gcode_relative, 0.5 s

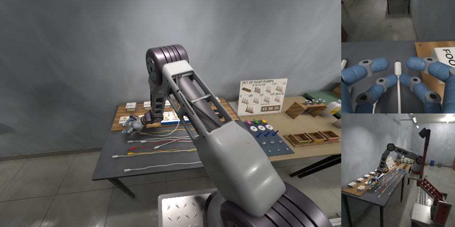R 724 435 76, 1 86 -50, 100 -1 1, 22, tips 18 -19 131, 18 19 130, -18 9 146, -18 -9 146. Base. Head -6 45. Camera 231 182 692, 71 -7 -70, -10 -100 0

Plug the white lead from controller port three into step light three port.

G91 G1 X6.7 Y4.3 Z5.6 A-0.7 B-3.7 C0.8 S22.4
